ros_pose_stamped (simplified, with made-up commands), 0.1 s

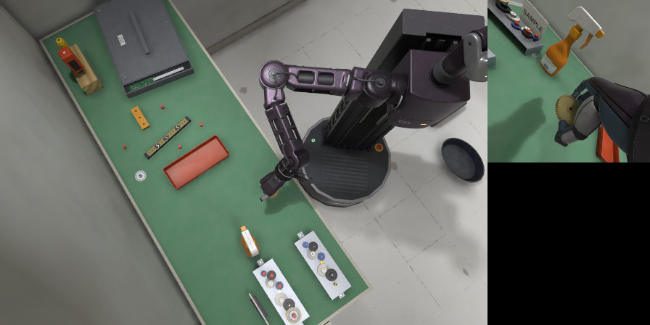R 375 -434 969, -1 0 -100, 72 -69 0, 29, tips 13 12 91, 13 69 92, 5 38 54, -9 35 48, -18 35 43. Base. Camera 606 -501 2234, -25 -3 -97, -11 99 0
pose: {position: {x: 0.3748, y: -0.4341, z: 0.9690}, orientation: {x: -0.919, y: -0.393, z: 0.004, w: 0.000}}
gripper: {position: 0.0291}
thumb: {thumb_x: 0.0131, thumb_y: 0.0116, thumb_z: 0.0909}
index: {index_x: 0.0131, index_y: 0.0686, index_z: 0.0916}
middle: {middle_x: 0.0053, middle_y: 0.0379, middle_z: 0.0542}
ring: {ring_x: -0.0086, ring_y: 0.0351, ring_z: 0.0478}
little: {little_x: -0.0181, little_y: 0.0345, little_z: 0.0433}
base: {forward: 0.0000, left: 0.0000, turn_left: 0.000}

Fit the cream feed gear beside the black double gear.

pose: {position: {x: 0.4205, y: -0.3989, z: 0.9783}, orientation: {x: -0.901, y: -0.435, z: 0.001, w: 0.000}}
gripper: {position: 0.0140}
thumb: {thumb_x: 0.0134, thumb_y: 0.0163, thumb_z: 0.0901}
index: {index_x: 0.0138, index_y: 0.0627, index_z: 0.0905}
middle: {middle_x: 0.0053, middle_y: 0.0374, middle_z: 0.0545}
ring: {ring_x: -0.0087, ring_y: 0.0353, ring_z: 0.0476}
little: {little_x: -0.0177, little_y: 0.0340, little_z: 0.0437}
base: {forward: 0.0000, left: -0.0002, turn_left: 0.000}
